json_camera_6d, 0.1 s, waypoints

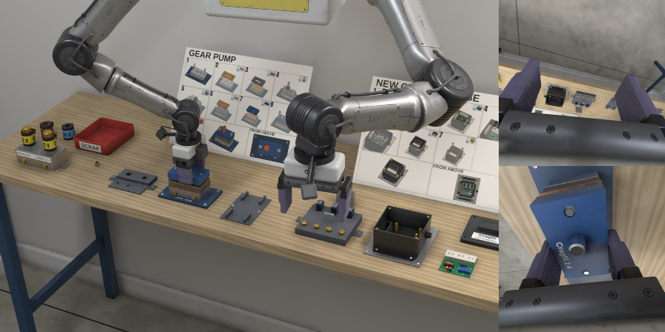R -156 20 2211, 5 86 51, 45 -47 76, 56. L 115 72 1429, 4 86 51, -94 -13 31, 94. Base. Camera 1206, -4 -86 -51
{"right": {"position": [-0.156, 0.020, 2.211], "rotation": [-0.892, -0.192, 0.409, 0.449, -0.472, 0.759], "gripper": 0.056}, "left": {"position": [0.115, 0.072, 1.429], "rotation": [-0.336, 0.491, -0.804, -0.941, -0.135, 0.311], "gripper": 0.094}, "base": [0.000, 0.000, 0.000]}

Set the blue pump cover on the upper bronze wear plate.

{"right": {"position": [-0.157, 0.024, 2.214], "rotation": [-0.892, -0.192, 0.408, 0.449, -0.472, 0.759], "gripper": 0.046}, "left": {"position": [0.115, 0.072, 1.429], "rotation": [-0.336, 0.491, -0.804, -0.941, -0.135, 0.311], "gripper": 0.094}, "base": [0.000, 0.000, 0.000]}
